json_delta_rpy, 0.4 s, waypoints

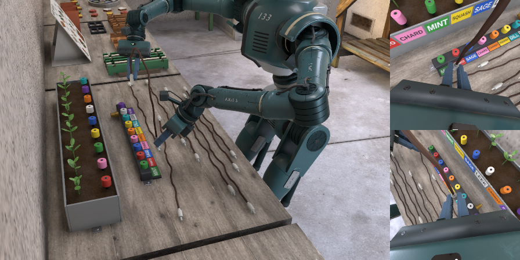R 526 -116 193, 25 55 -80, 93 -37 4, 11. L 506 188 100, 55 -31 -77, -60 -79 -11, 11. Base. Camera 729 1196 744, -27 -82 -51, -95 31 0

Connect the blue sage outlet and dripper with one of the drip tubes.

{"right": {"position": {"x": 83.5, "y": 59.9, "z": 5.1}, "rotation": {"roll": 7.2, "pitch": -0.4, "yaw": -3.6}, "grip": 0.00}, "left": {"position": {"x": 29.0, "y": -46.9, "z": 13.2}, "rotation": {"roll": -7.0, "pitch": -1.0, "yaw": 11.3}, "grip": 0.00}}
